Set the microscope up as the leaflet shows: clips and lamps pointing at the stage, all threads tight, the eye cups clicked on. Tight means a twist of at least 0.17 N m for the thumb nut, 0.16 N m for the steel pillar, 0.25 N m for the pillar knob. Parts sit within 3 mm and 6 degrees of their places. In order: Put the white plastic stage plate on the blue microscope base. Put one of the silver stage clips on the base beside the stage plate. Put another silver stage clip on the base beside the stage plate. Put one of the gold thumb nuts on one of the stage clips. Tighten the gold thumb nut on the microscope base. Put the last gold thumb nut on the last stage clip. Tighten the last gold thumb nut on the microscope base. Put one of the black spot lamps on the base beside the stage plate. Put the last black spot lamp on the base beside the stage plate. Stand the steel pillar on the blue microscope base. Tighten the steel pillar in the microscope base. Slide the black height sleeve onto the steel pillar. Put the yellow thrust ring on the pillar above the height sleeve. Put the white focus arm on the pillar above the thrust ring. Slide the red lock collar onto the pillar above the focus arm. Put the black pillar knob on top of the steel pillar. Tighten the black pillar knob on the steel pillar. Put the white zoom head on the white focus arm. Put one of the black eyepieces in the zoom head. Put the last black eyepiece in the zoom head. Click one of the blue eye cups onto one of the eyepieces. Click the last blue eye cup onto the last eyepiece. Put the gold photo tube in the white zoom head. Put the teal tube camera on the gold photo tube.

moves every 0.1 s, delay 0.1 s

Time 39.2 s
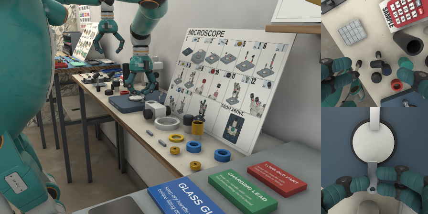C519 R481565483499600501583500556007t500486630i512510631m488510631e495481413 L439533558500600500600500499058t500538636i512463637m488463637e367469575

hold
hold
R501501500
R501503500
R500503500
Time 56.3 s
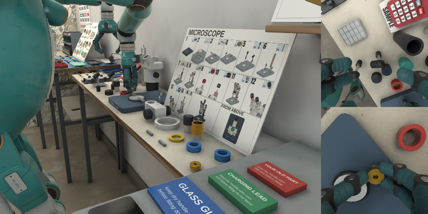C519 R468563504503600500517499599014t500484645i512514646m488515646e484482435 L439533558500600500600500499058t500538636i512463637m488463637e367469575

R501500501500554500500
R501501501500556500500
R501500501500556499500
R501500500500555499500
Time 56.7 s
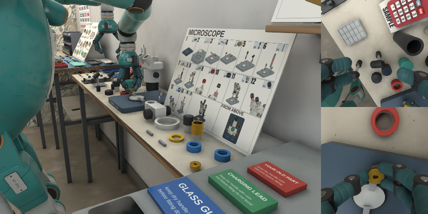C519 R468563505502600498580500560013t500484645i512513646m488514646e484483436 L439533558500600500600500499058t500538636i512463637m488463637e367469575

R501501500500555500500
R501501500500556500500
R501500500500556499500
R501501500500555499500
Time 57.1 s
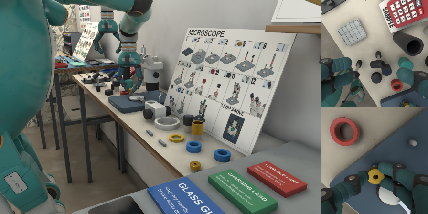C519 R468563505500600497598499480013t500484645i512513646m488515646e483485436 L439533558500600500600500499058t500538636i512463637m488463637e367469575

R501501499500556500500
R501500499500556500500
R501501499500555500500
R501501499500555500500
